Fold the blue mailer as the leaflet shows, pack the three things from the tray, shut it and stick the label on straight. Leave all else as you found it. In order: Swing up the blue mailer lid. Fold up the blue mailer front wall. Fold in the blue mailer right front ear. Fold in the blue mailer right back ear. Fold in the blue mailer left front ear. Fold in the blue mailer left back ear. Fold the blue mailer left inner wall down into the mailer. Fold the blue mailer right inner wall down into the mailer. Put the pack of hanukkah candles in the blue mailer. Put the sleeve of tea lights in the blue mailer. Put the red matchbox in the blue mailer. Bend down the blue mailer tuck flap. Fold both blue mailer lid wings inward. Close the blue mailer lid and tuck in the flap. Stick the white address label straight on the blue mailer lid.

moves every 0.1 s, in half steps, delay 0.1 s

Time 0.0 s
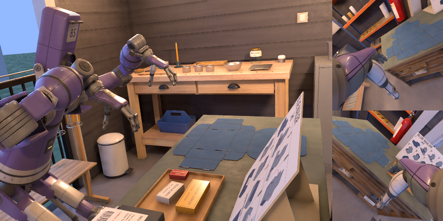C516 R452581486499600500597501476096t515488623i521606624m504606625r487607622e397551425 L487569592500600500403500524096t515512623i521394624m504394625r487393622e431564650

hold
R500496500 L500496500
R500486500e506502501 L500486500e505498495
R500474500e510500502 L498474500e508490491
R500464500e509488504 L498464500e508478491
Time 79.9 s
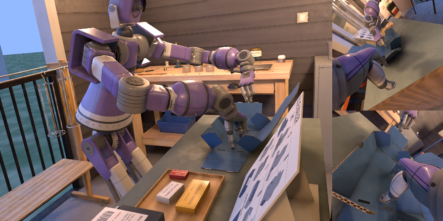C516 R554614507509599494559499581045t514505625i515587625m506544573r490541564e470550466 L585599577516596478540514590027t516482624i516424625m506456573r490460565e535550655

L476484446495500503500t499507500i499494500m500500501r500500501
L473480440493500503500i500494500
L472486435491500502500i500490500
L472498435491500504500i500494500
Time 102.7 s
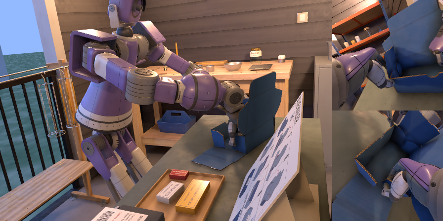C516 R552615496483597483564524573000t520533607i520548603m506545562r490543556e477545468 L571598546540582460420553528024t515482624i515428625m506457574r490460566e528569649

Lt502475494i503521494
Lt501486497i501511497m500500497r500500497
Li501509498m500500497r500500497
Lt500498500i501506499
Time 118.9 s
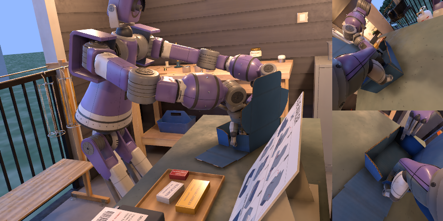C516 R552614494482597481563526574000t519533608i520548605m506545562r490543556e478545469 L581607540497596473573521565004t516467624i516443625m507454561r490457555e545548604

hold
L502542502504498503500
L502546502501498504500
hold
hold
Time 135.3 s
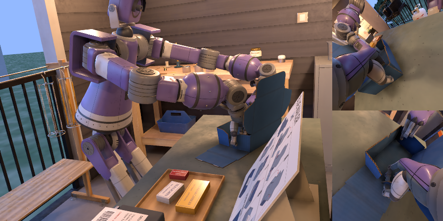C516 R552614495482596481562526574000t519533608i522548606m506545562r490544556e479544470 L581609541501597477576514563008t515472625i517451622m506448568r490457555e546548606

L503528507
L503532507
L503530507
L501530506i500502499
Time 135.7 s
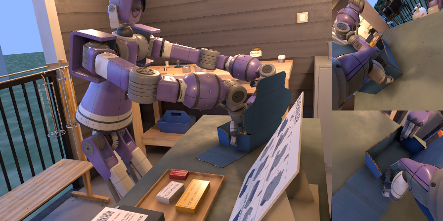C516 R552614495482596481562526574000t519533608i522548606m506545562r490544556e479544470 L581610540501597477576514564008t515472625i518451623m506447569r490456555e546548605

hold
Lt501482495
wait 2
L500532508t502476493i501507497
L500536508501500506500t502475492i501508496
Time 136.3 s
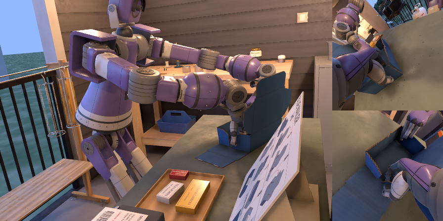C516 R552614495482596481562526574000t519533608i522548606m506545562r490544556e479544470 L581610540502597477576514564008t515472625i518452622m506447568r490456555e546548605

L501538506t502474492
L501540506
L500540508501498506500
L500540508
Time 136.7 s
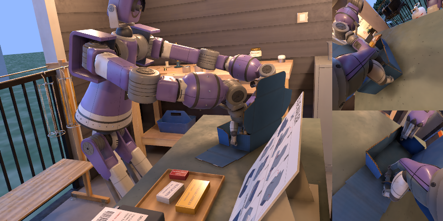C516 R552614495482596481562526574000t519533608i522548606m506545562r490544556e479544470 L581610540503597477576513563007t515472625i518453622m506447568r490456554e546548605

hold
hold
L500528508t501479494i500503499
L502518511500500510500t501482495i500501500
L502506511t501484496i500499501
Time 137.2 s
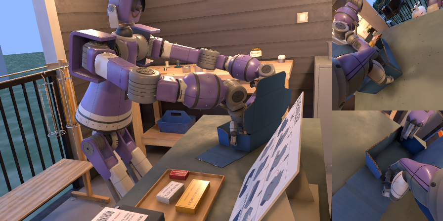C516 R552614495482596481562526574000t519533608i522548605m506545562r490544556e479545470 L581610540503597477576512564007t515472625i518452622m506447568r490456554e546548606

L504496509498498510500t501485497i500498501
L504488509496498509500t501487497r500501501
L504482509494498509500i499499500m500504499r500501502e502488498
L502486509t501487497i499498500
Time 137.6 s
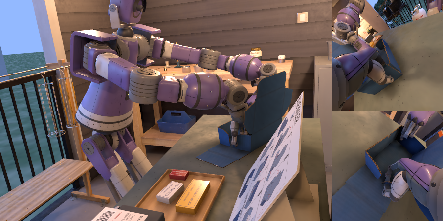C516 R553614495482596481562526574000t519533608i522548605m506545562r490544556e479544469 L582608541499597477576515563010t514473626i517450623m506448571r490457556e546547605

L503492507t501487497m501505499r500500502
Li500498501r500500502
Lr500501502
Lt501487497m500504498
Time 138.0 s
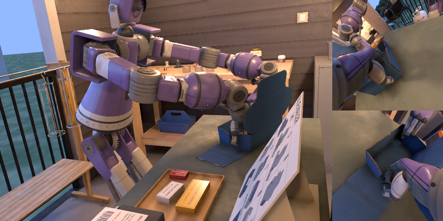C516 R553614495482596480562527574000t519532609i522548606m506545562r490544556e479544470 L582607541498597477575517563011t514474626i517447624m506449573r490458559e546546606

R500500500500500500500 L500500500500500500500
Lr500500501
Lm500504498
hold
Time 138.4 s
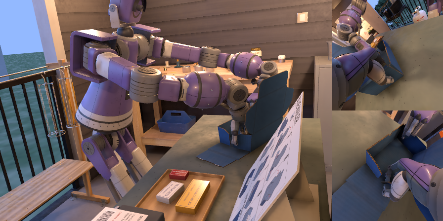C516 R553613495482596480561527574000t519532609i522548605m506545562r490544556e479544470 L582607541499597477576516563010t515474626i517447624m506451573r490458560e547546606

hold
hold
L501498504495498505500
L501496506493498507500i500499500
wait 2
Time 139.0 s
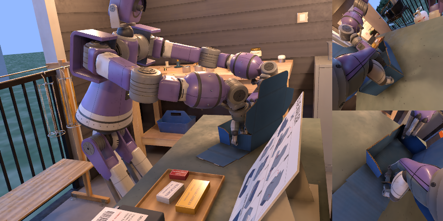C516 R553613495482596480561527574000t519532609i522548605m506545562r490544556e479544470 L582606541497597475575519564011t515475626i517447624m506451574r490458560e546546606

hold
Lt500493499m500501498
L500502500498500502500t500496499i500503499m500501498
hold
